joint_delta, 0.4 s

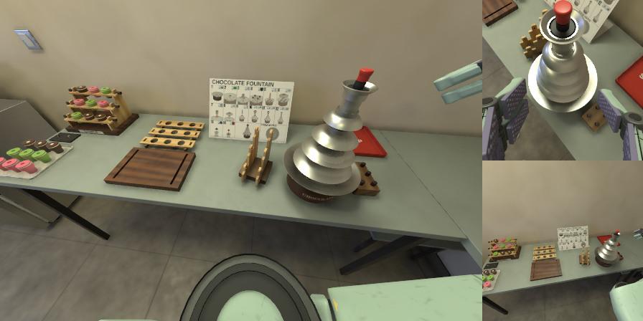R joints 87 109 -47 60 -52 115 134, 586 -335 445, 40 47 -79, 76 -65 0, 80. Torso joints 618. Base. Camera 237 10 550, 70 9 -71, 12 -99 0

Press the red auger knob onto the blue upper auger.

done
